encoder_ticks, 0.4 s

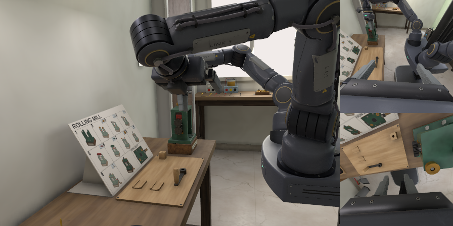R joints 31 45 58 77 140 -86 40, 516 -189 238, -11 26 -96, -21 -95 -23, 39. L joints 66 21 42 74 21 115 65, 358 349 389, -15 -87 -47, -99 16 2, 110. Torso joints 503. Base. Camera 232 996 459, 28 -94 -19, -96 -27 -5
2400,2562,2711,2928,3642,1074,2501,39,2799,2290,2522,2893,2288,3355,2787,110,503,0,0,2048

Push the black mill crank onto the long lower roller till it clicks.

2419,2606,2752,2967,3622,1105,2335,39,2799,2290,2522,2893,2288,3355,2787,110,503,0,0,2048
